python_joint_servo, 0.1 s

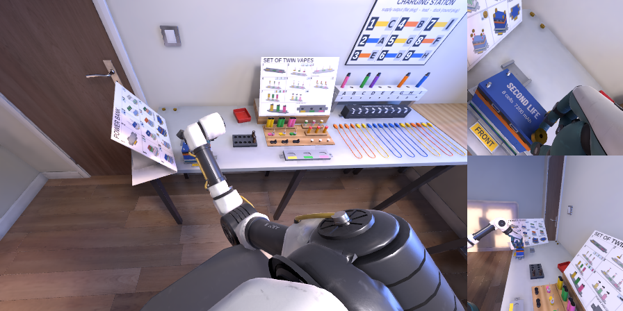R joints 30 -4 93 -13 -84 12, 579 -234 104, 1 -1 -100, 97 -25 2, 7, tips 16 30 124, 15 60 126, 7 45 69, -10 41 63, -21 40 56. Torso joints 348. Base. Head -32 47. Camera 77 -45 646, 55 -36 -75, -53 -85 2
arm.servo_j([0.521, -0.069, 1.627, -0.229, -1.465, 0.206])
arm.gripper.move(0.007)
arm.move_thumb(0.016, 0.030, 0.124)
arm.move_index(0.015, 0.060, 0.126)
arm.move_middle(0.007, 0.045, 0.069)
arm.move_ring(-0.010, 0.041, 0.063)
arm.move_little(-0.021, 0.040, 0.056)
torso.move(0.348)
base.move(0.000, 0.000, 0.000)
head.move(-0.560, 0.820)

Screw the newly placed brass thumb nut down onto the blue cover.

arm.servo_j([0.522, -0.070, 1.628, -0.230, -1.466, 0.207])
arm.gripper.move(0.012)
arm.move_thumb(0.017, 0.027, 0.125)
arm.move_index(0.015, 0.065, 0.126)
arm.move_ring(-0.010, 0.041, 0.062)
head.move(-0.559, 0.821)
